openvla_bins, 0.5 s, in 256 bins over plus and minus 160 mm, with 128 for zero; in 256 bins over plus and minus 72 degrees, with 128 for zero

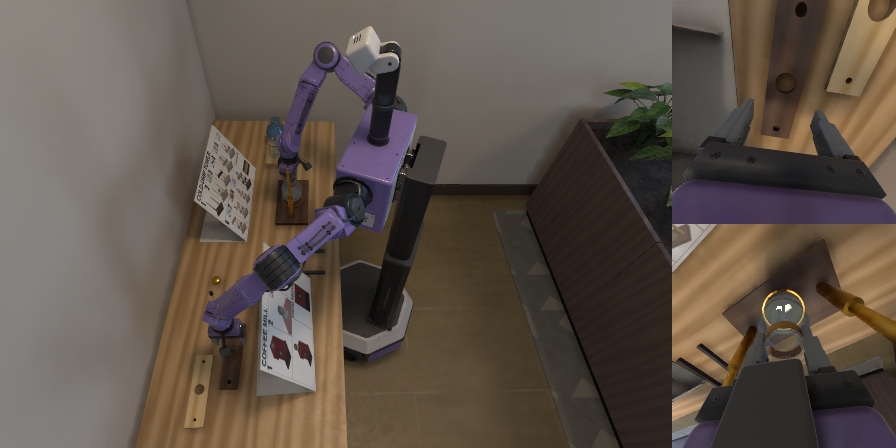R -189 -180 1687, -4 60 80, 34 -74 58, 48. L -352 388 1349, -3 60 80, -100 0 -4, 80. Base. Camera 2109, 4 -60 -80

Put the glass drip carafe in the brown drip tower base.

128 138 142 128 128 128 103 128 128 128 128 128 128 217 128 128 128
